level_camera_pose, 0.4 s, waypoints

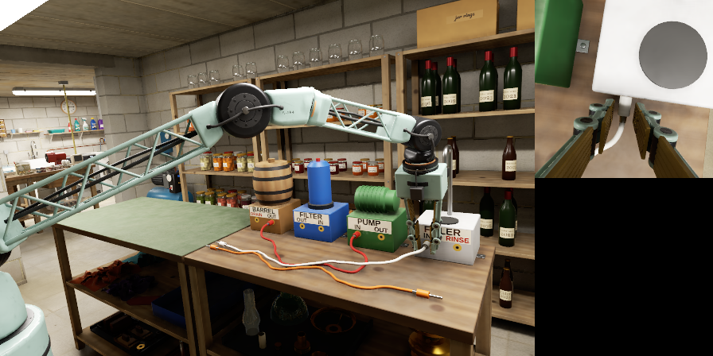R 433 403 978, 12 98 17, 80 0 -59, 32. Base. Camera 1263, -1 17 99, 100 8 0
R608601495512598517580500441032 B500500500

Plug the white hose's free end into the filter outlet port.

R602591495512598517581500441032
